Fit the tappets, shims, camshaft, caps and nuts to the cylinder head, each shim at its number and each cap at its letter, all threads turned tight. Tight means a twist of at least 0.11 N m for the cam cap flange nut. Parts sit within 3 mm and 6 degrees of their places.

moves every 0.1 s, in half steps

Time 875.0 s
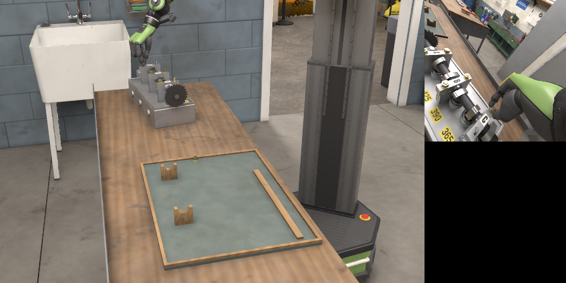C526 R431635714500600499428499431000t507539624i524555625m507545570r490542562e493537757

Rt508505499i497495498
Rt508505498i496495498
Rt509506498i496494497
Ri496493497
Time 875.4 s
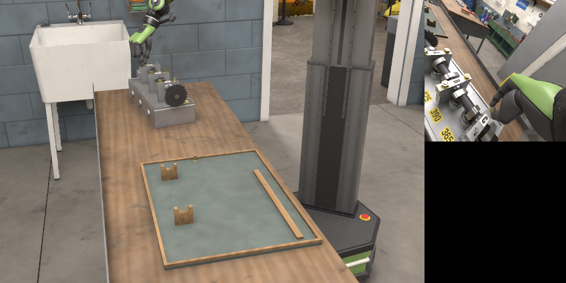C526 R430635714500600499428499431000t510537624i520557626m507545570r490542562e493537757

Rt509507498i497493497
Rt509508497i498492497
hold
Rt504498500i499500500
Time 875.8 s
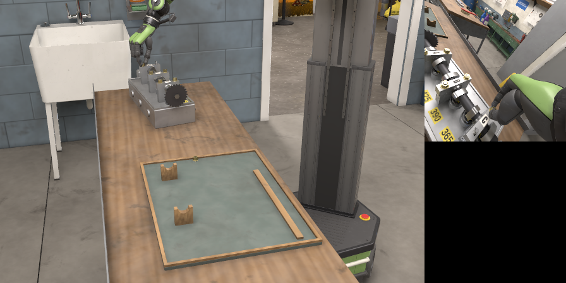C526 R430635714500600499428499431001t515536624i516559626m507545570r490542562e493537757

Rt503495500i499503500
Rt501495500i499503500
Rt497496500i503502499
Rt491500500i507500500
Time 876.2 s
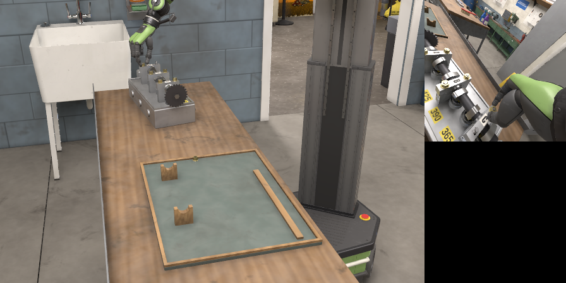C526 R431635714500600499428499431008t517531624i516562626m507545570r490542562e493537757

Rt488504500i511497500
Rt489505500i509495500
Rt496507500i504493499
Rt503508499i498492498
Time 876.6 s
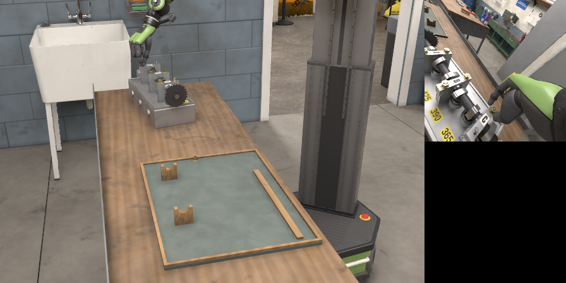C526 R431635714500600499428499431000t504537624i527557625m507545570r490542562e493537757

Rt507510499i495490498
Rt508506499i496494498
Ri497495499
Rt508505499
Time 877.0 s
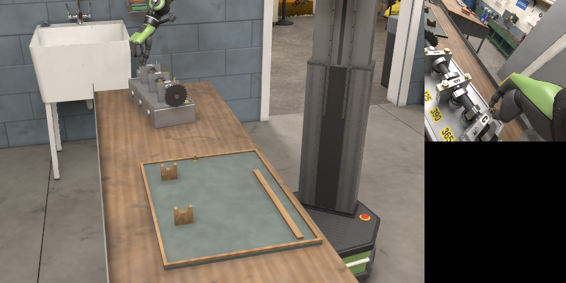C526 R431635714500600499428499431000t507538624i523554626m507545570r490542562e493537757

Rt508505498i497496498
Rt508506498i496495497
Rt509506497i496495497
Rt509507498i496494498
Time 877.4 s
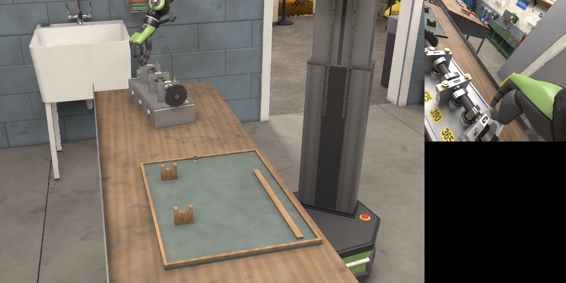C526 R431635714500600499428499431000t511536624i519557626m507545570r490542562e493537757

Rt509508498
hold
Rt504499500i498500500
Rt503496500i499502500
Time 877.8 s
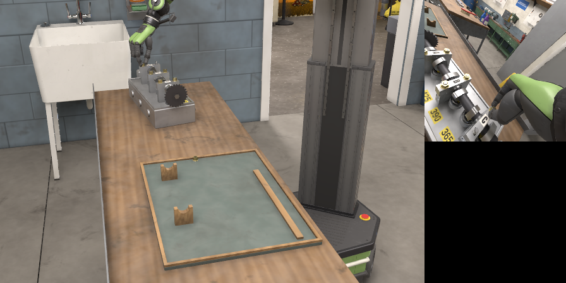C526 R430635714500600499428499431003t516535624i516560626m507545570r490542562e493536757

Rt502495499i499503499
Rt499496500i501502499
Rt493498500i505501499
Rt489502500i510498500
